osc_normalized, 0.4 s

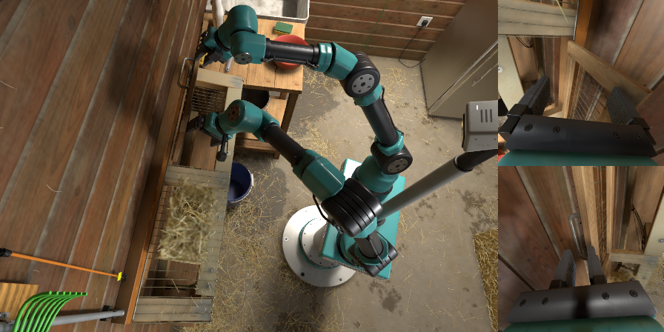R 781 -108 1360, 64 16 -75, -73 -18 -66, 22. L 708 97 1242, 68 18 -71, 69 17 70, 94. Camera 427 527 2135, 10 -39 -92, -94 -34 4

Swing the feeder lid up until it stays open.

[-0.336, -0.440, 0.196, -0.005, 0.005, -0.002, -0.36, 0.246, 0.059, 0.057, 0.000, 0.000, 0.000, -1.00]
